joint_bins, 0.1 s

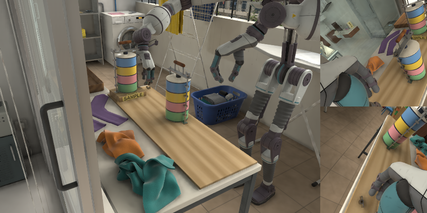R joints 83 56 -99 80 108 -50 -71, 687 -379 71, 8 -22 -97, 14 97 -21, 40, tips 22 28 153, 34 88 155, 9 89 154. L joints 84 62 -80 110 70 -54 21, 672 243 286, 0 0 -100, -86 50 0, 20, tips 21 -38 153, 33 -78 154, 9 -78 154. Torso joints 562. Base. Camera 1352 904 621, -46 -77 -45, -86 51 1

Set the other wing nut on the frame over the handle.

131 128 122 128 129 132 139 51 128 131 128 128 129 128 128 125 128 128 128 128 128 128 128 128 42 128 128 128 128 128 128 128 128 128 128 128 128 128
